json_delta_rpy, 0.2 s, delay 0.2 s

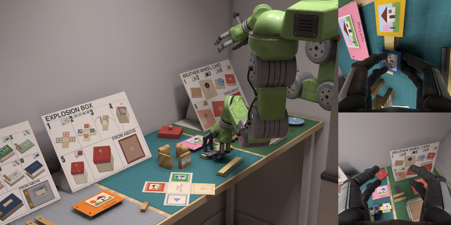R 582 -340 440, 79 -20 -58, -24 -97 0, 66, tips 19 -41 146, 18 41 146, -18 41 146, -18 -41 147. L 514 -155 24, 42 -6 -91, -90 12 -42, 32, tips 19 24 146, 18 -24 146, -18 -24 146, -18 24 146. Base. Camera -547 1414 833, 60 -73 -32, -77 -63 -1

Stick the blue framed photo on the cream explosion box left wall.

{"right": {"grip": 0.53}, "left": {"position": {"x": 4.0, "y": -0.8, "z": -0.1}}}
